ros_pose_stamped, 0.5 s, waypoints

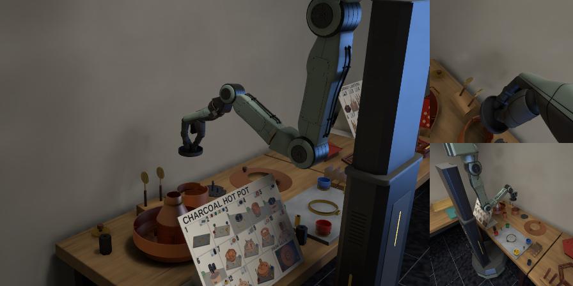R 587 30 269, 13 4 -99, 97 18 13, 0, tips 19 46 148, 31 65 150, 8 65 149, -14 51 68. Base. Camera -568 1226 872, 62 -71 -34, -75 -66 2
pose: {position: {x: 0.5874, y: 0.0300, z: 0.2691}, orientation: {x: 0.637, y: 0.768, z: 0.055, w: 0.037}}
gripper: {position: 0.0000}
thumb: {thumb_x: 0.0192, thumb_y: 0.0459, thumb_z: 0.1484}
index: {index_x: 0.0311, index_y: 0.0649, index_z: 0.1505}
middle: {middle_x: 0.0078, middle_y: 0.0647, middle_z: 0.1489}
ring: {ring_x: -0.0135, ring_y: 0.0514, ring_z: 0.0677}
base: {forward: 0.0000, left: 0.0000, turn_left: 0.000}

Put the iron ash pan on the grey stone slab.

pose: {position: {x: 0.4862, y: -0.1153, z: 0.2060}, orientation: {x: 0.629, y: 0.775, z: 0.051, w: 0.040}}
gripper: {position: 0.0003}
thumb: {thumb_x: 0.0209, thumb_y: 0.0549, thumb_z: 0.1453}
index: {index_x: 0.0294, index_y: 0.0585, index_z: 0.1482}
middle: {middle_x: 0.0076, middle_y: 0.0614, middle_z: 0.1473}
ring: {ring_x: -0.0135, ring_y: 0.0506, ring_z: 0.0682}
